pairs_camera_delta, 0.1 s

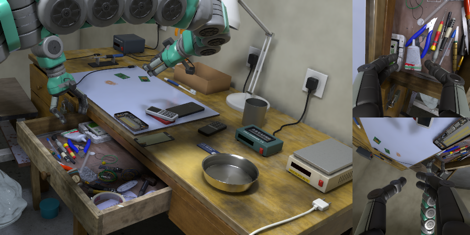R -77 -166 1277, -66 21 72, -42 69 -59, 20, tips 0 -19 145, 12 18 146, -12 18 146. L -347 -10 1367, 22 87 43, -69 45 -56, 55, tips 0 37 146, 12 -35 147, -12 -35 147. Camera 705, 12 -90 -42

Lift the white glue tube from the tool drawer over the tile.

R: position x=+0 y=+0 z=+0 rotation rx=+0.1 ry=+0.1 rz=-0.2 grip=-1 thumb thumb_x=+0 thumb_y=+0 thumb_z=+0 index index_x=+0 index_y=+0 index_z=+0 middle middle_x=+0 middle_y=+0 middle_z=+0 | L: position x=+6 y=+22 z=+10 rotation rx=+0.3 ry=-0.1 rz=-0.2 thumb thumb_x=+0 thumb_y=+0 thumb_z=+0 index index_x=+0 index_y=+0 index_z=+0 middle middle_x=+0 middle_y=+0 middle_z=+0
